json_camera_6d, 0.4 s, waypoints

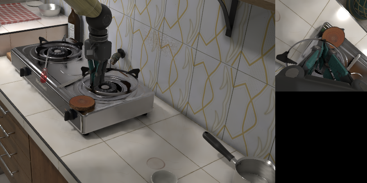R -144 -43 1362, -7 88 47, -85 -30 43, 3. Camera 836, 8 -88 -48
{"arm": {"position": [-0.144, -0.043, 1.362], "rotation": [-0.524, 0.370, -0.767, -0.848, -0.304, 0.434], "gripper": 0.003}}

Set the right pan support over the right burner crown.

{"arm": {"position": [-0.172, -0.055, 1.436], "rotation": [-0.580, 0.354, -0.734, -0.811, -0.334, 0.480], "gripper": 0.000}}
